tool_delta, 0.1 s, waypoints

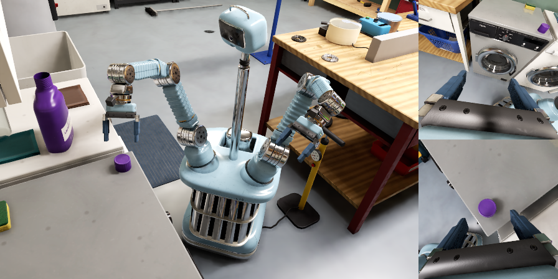R -268 743 900, 1 86 -51, -100 0 -3, 94. L 328 744 876, -63 60 -49, -60 1 80, 94. Camera 845, 4 63 78, 100 -6 0

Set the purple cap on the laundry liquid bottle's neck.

R502503493497509501500 L513517520502500499500
